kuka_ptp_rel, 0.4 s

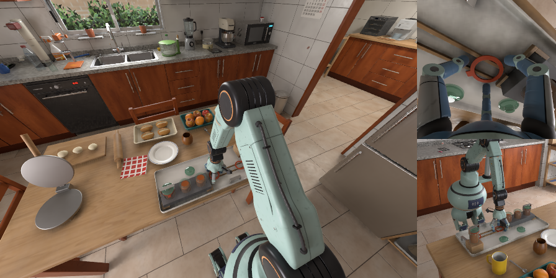R joints 4 38 116 3 17 -96, 412 -30 19, 1 1 -100, 3 100 1, 73, tips 0 -44 147, 39 22 147, -39 22 147. Torso joints 273. Base. Camera 45 176 763, 63 -29 -72, -42 -91 0

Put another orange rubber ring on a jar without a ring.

PTP_REL {A1 -0.11, A2 -0.06, A3 -0.05, A4 -0.08, A5 0.10, A6 0.19}
GRIP(60.1)
SET_thumb({thumb_x 0.0, thumb_y 7.5, thumb_z 0.0})
SET_index({index_x -5.8, index_y -3.9, index_z -0.1})
SET_middle({middle_x 5.8, middle_y -3.4, middle_z 0.0})
